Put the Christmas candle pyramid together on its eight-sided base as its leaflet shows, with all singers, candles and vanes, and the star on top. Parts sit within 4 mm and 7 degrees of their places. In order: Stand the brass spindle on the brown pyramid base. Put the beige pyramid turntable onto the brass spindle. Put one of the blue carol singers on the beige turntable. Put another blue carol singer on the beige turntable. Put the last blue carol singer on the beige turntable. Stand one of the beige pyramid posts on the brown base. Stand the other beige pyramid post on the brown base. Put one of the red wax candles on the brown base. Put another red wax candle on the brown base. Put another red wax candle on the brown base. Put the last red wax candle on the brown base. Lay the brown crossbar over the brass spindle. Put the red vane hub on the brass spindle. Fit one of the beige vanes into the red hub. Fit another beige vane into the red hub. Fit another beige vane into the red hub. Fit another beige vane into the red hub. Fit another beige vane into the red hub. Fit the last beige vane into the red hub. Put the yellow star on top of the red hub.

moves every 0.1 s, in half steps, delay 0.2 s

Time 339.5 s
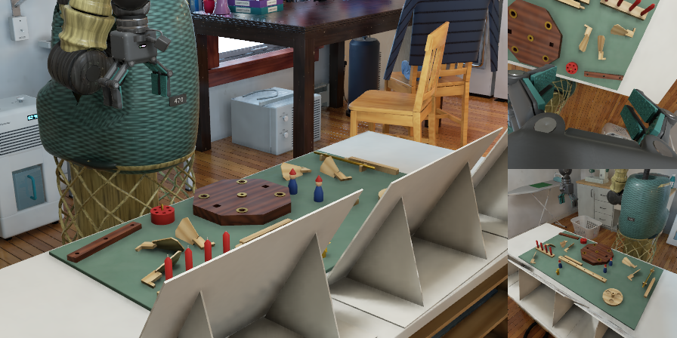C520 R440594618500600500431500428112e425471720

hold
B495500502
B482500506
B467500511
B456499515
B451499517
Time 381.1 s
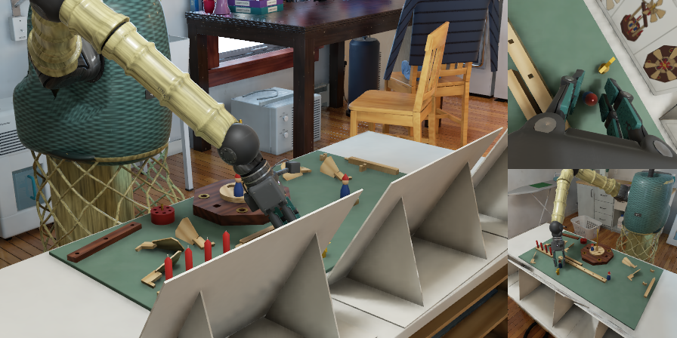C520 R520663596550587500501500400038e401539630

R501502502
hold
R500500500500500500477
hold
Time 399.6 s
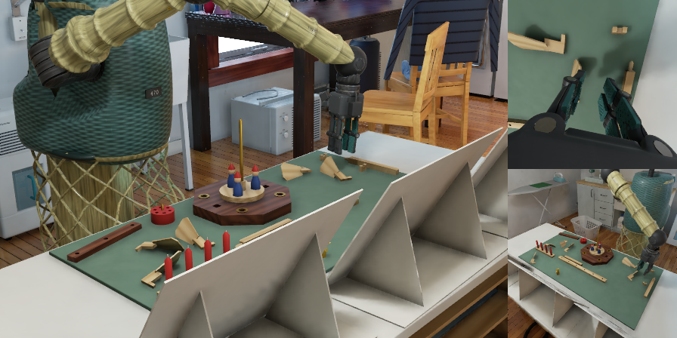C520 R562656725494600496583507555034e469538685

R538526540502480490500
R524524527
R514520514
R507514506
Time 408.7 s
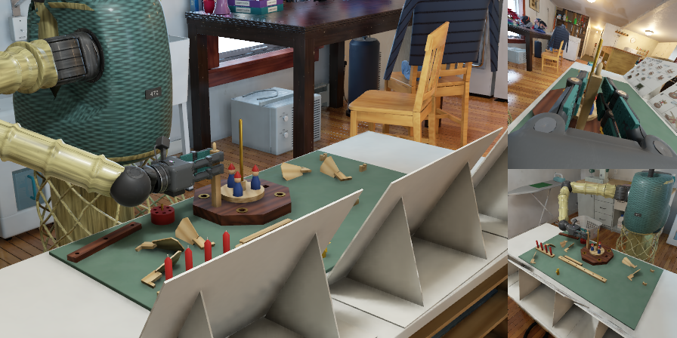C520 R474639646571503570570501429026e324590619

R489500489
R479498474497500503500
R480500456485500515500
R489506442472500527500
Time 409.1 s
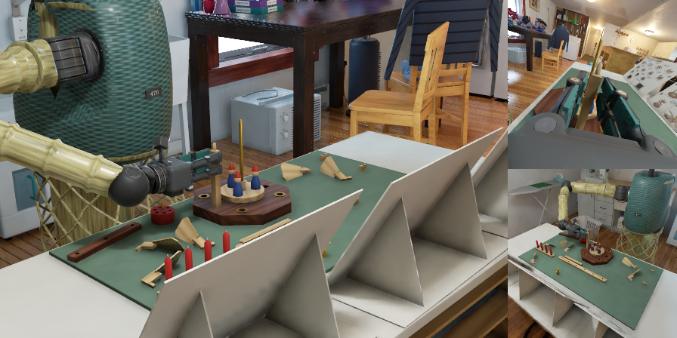C520 R472639644571504570570501429026e323590619

R504514436464500534500
R516524435458500541474
R526528442457498544500
R533528449457500544500
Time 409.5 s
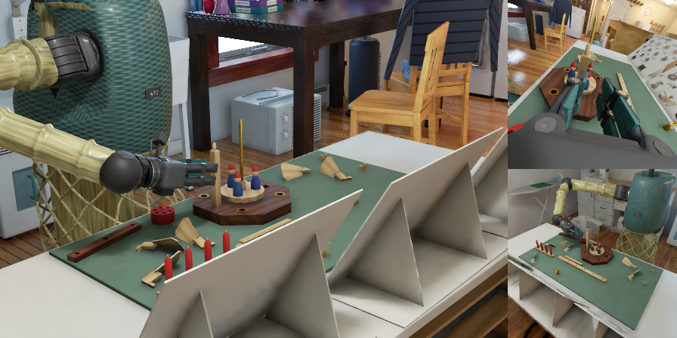C520 R471642632567531567570501429026e322583620

R540528455455500542500
R543528463455500542500
R549530471456500544500e624400507
R554530478454500545500e627428508
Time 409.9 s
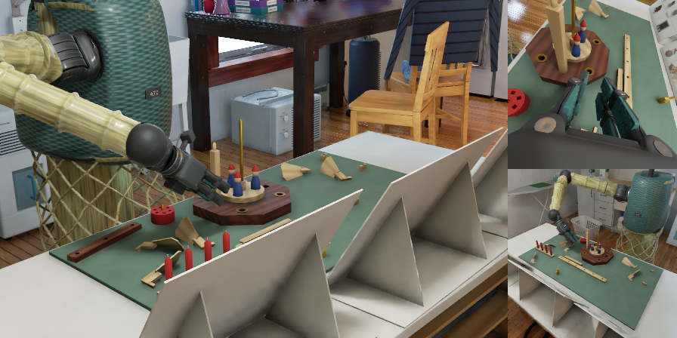C520 R478648621551568552571501429017e338565619

R557530485455500542500e625450509
R558528489457500542500e635460513
R559528497460500538500e644452525
R559526502464500532500
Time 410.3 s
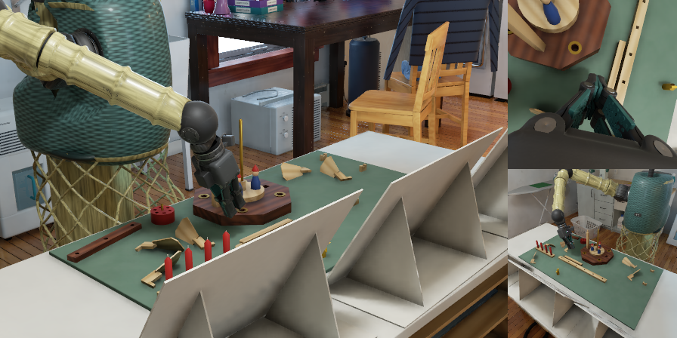C520 R488655616525593527571501429000e363550620

R552524506470498527500e642446550
R544522508476500521500e621460547
R532518509488500512500
R520512507
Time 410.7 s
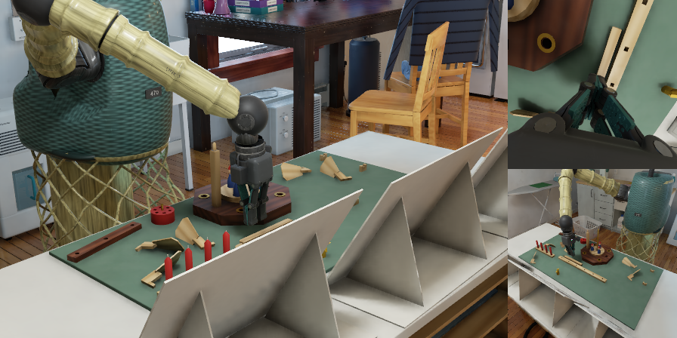C520 R500660616503600505571501430000e393540627

R508508503
hold
hold
hold
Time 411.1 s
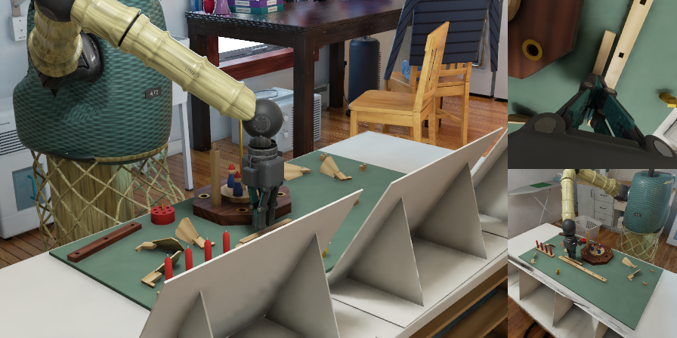C520 R503663617500600502571501430000e404539631

hold
hold
hold
R500506500498500501500
R497512499
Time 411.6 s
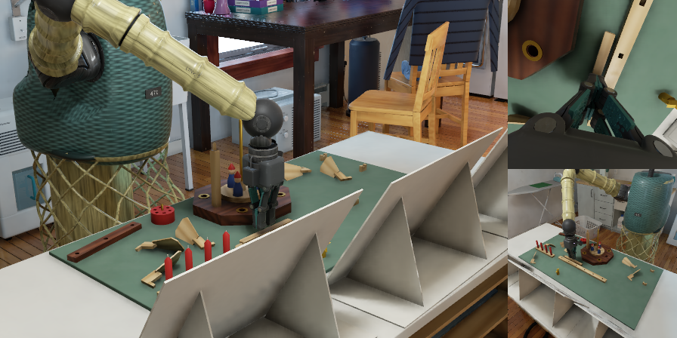C520 R504663617500600502571501430000e404539631

R497516499498500501500
R500514500
R501510502
R500508500
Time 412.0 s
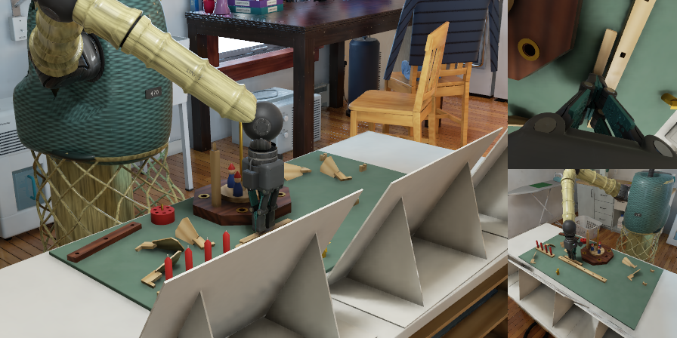C520 R503665617500600500571501430000e405539631

R496504502
R495506504
R492506508
R489506511
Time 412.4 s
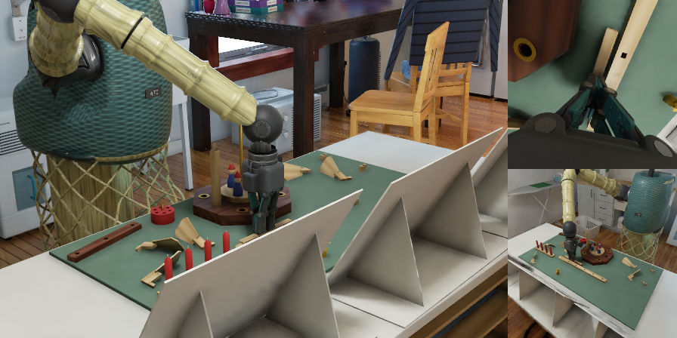C520 R503666617500600500571500430000e405540631

R488506512
R488506512
R490506508
R492504506
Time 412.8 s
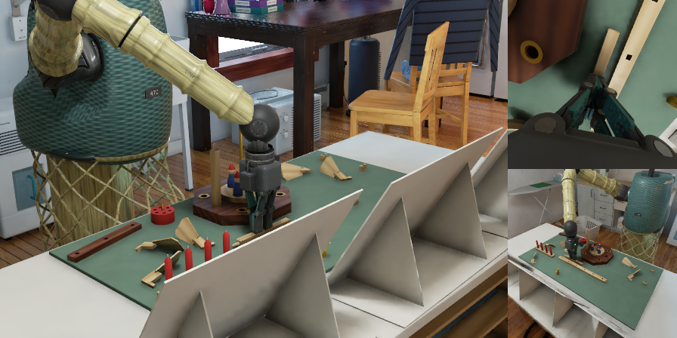C520 R502666619500600500571500430000e404539631

R495502504
R499496503
R501486502
R501476502
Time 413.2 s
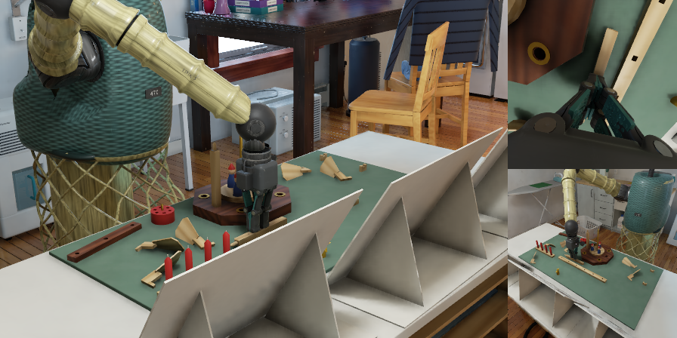C520 R500666620500600500571500430000e403538631

R501482502
hold
R500500500
hold
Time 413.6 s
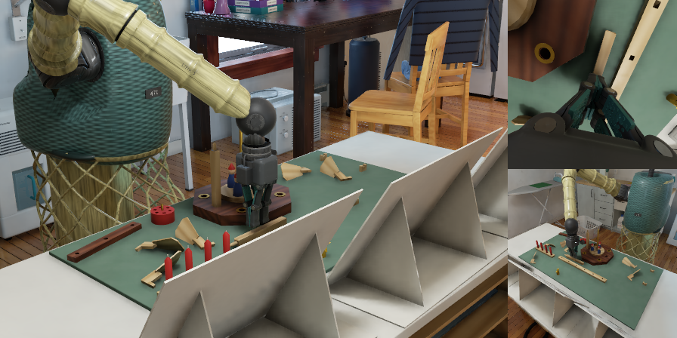C520 R500663620500600500571500430000e402536632

hold
hold
hold
R500496500506500493500
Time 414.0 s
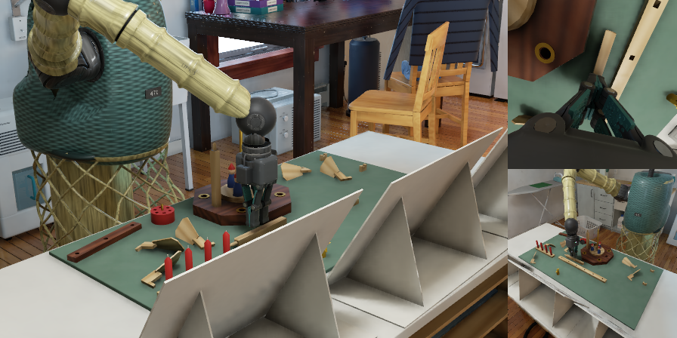C520 R500663620500600500571501430000e402536632

R501490502515500485534e448530469
R501488502527500476500e418554454
R500488500536498468500
R499488498540498462500
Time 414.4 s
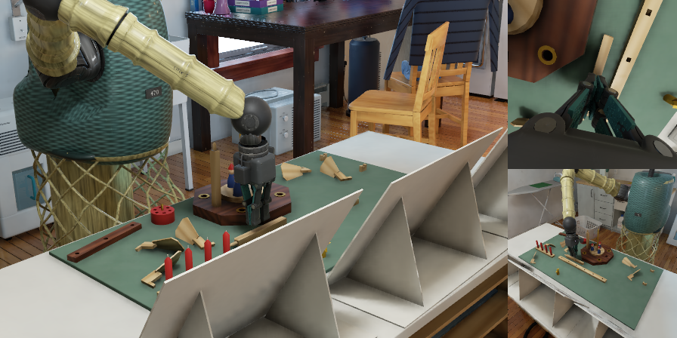C520 R500661621507599508571501430010e397538629

R498488496540500460500
R498492494537500463500
R498498494534498467500
R498504496530498473500
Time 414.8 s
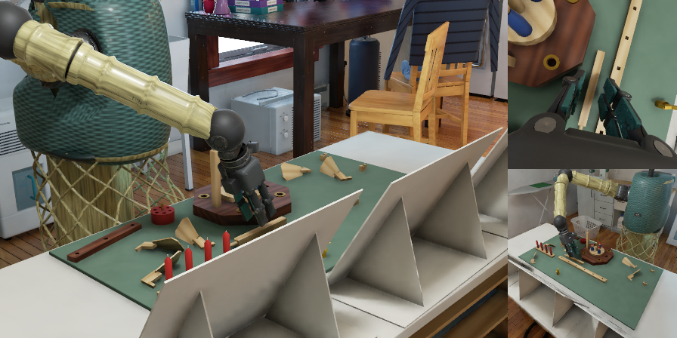C520 R500659620532589534572501430034e376555618

R499508498523500477500
R500508500515500485500
R500504500510500492500
R500502500
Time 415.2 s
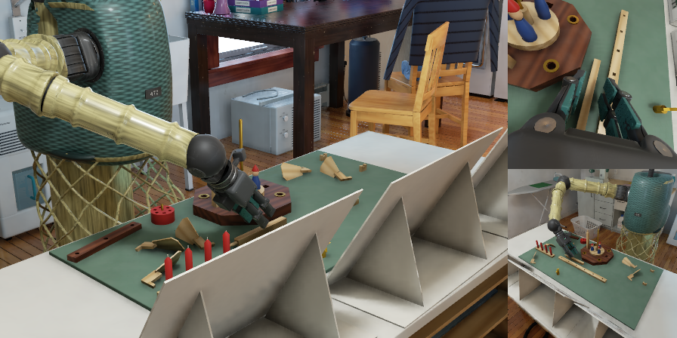C520 R500660619546573550572501431034e365572614

hold
hold
hold
hold
R501506502499500498500
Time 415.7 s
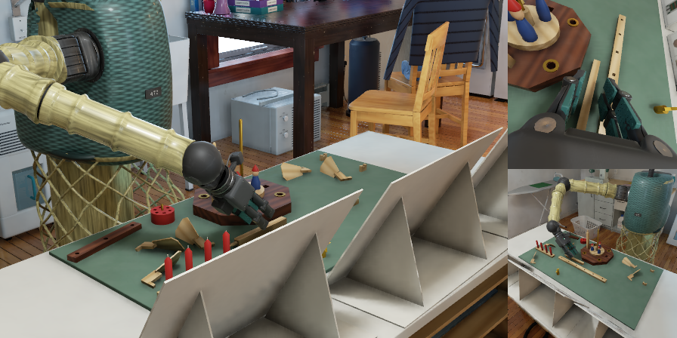C520 R499661618548571552572501431034e363575613

R501514502
R499522503
R501522502500502500500
R501518502
R500512500
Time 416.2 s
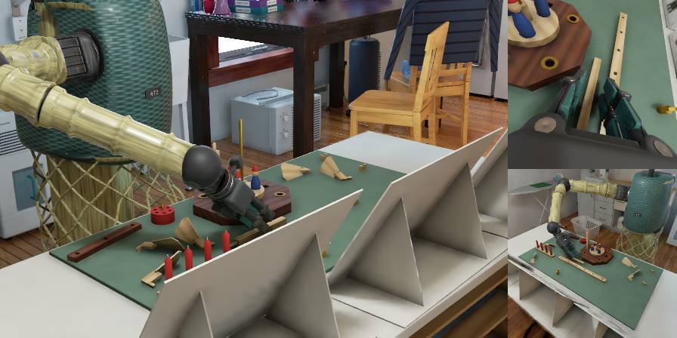C520 R499664619549571552572500431034e363577613

R500506500
hold
R501500502500500500466
hold
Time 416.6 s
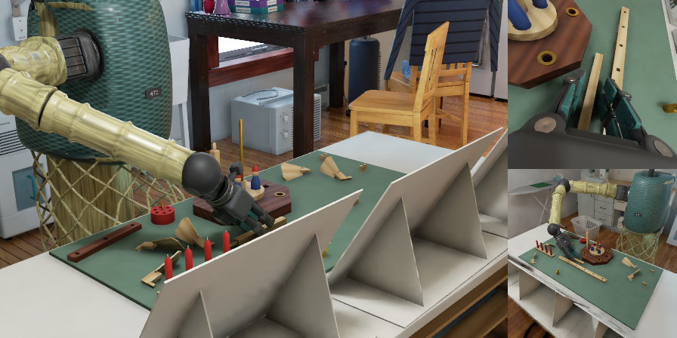C520 R499667619549571551572500430034e364578613

hold
hold
hold
hold
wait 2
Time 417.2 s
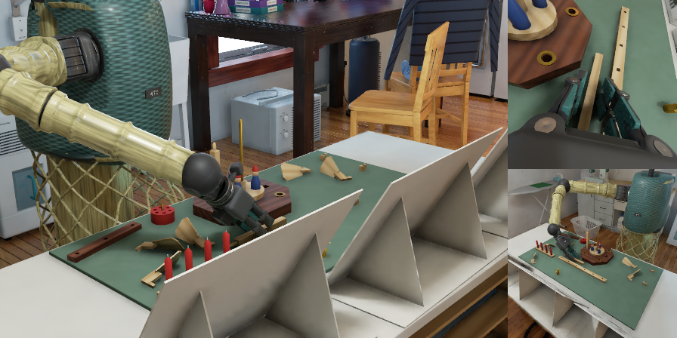C520 R499667619549571551572500430020e364578613

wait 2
R501478502497500503500
R500454506490500508500e498466505
R505430522480500519500e510446509
R510418539469500530500e530420516
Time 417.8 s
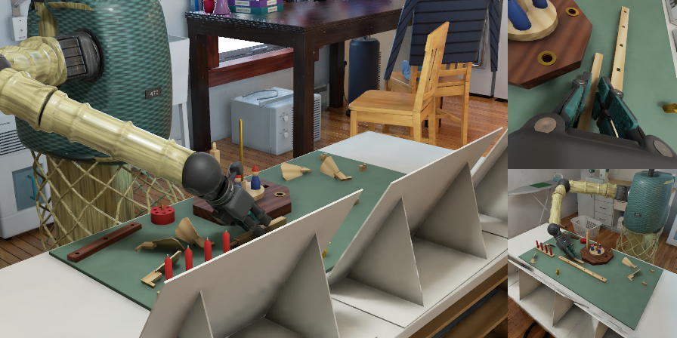C520 R499666619549571551572501430015e364577613

R517424558461500538500e562384529
R520438570460500540500e589364543
R521452576458500541500e611362558
R519462577458500541500e622370571
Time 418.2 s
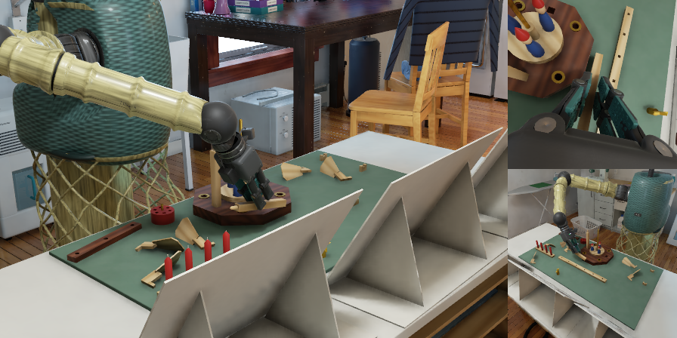C520 R501650626534587535572501430015e369560617

R518474575458500541500e629384581
R517480573461500538500
R517484573461500538500
R518486575461500538500
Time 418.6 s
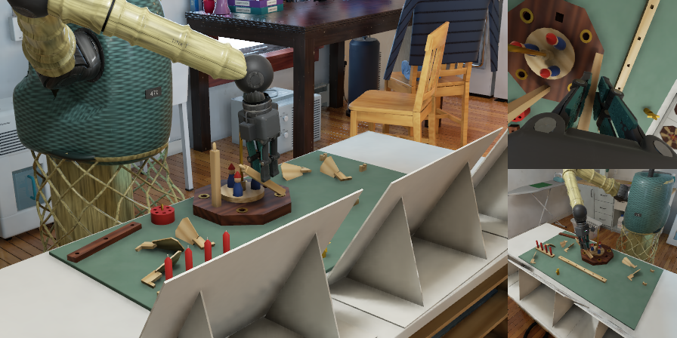C520 R506642642506600508571501430015e393534630

R519490577463500537500e636448610
R518494579463500537500e632466610
R518496581463502537500e631478619
R517498584464502534500e624490622
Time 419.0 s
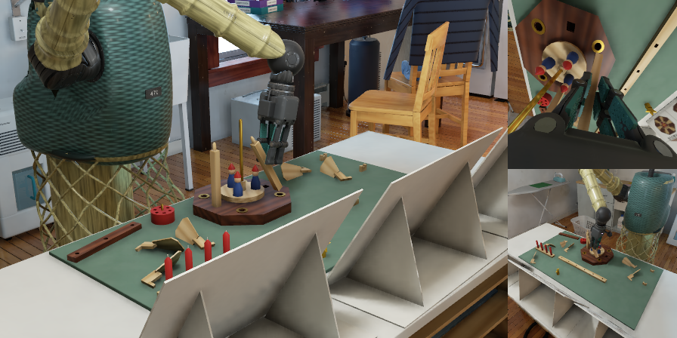C520 R510639658480596480571501430015e421518652

R514502587468500533500e614502619
R506508578474500526500e591510601
R497514562482500518500e562512572
R487514538489500511500e534510540
